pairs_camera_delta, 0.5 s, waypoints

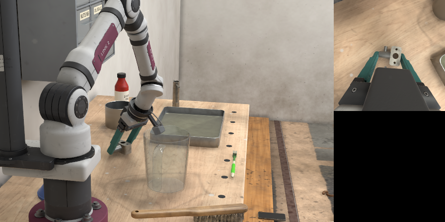R -139 106 1617, -41 71 58, 66 -21 72, 60. Camera 616, 2 -95 -30

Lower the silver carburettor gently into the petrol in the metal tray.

position x=+60 y=-84 z=+38 rotation rx=+2.9 ry=+15.5 rz=+10.7 grip=-10
